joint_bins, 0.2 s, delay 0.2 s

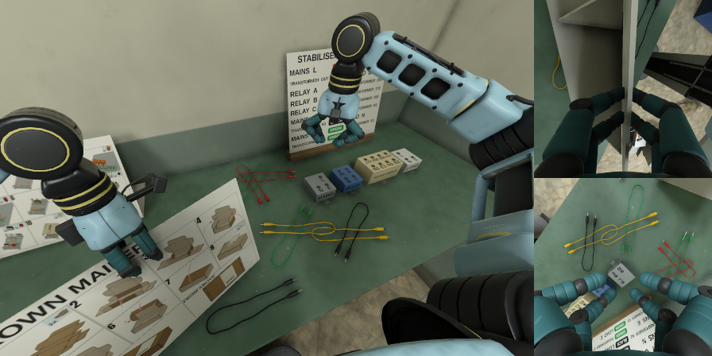R joints 105 65 -84 98 99 -109 -13, 459 -332 332, 0 0 -100, 68 74 0, 33, tips 19 -24 109, 19 24 109, -19 17 131, -19 -17 131. L joints 115 44 -100 118 122 -88 94, 345 108 285, -20 -8 -98, -90 -37 22, 0, tips 19 9 129, 19 -3 129, -19 -3 129, -19 9 130. Torso joints 773. Base. Head -22 45. Camera 129 -31 626, 66 -27 -70, -38 -93 0

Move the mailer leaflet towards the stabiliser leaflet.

128 128 128 128 128 128 128 74 128 128 128 128 128 128 128 128 128 128 128 128 129 144 128 137 126 122 118 0 128 128 128 128 128 128 128 128 128 128 128 128 128 128 128 128 128 128
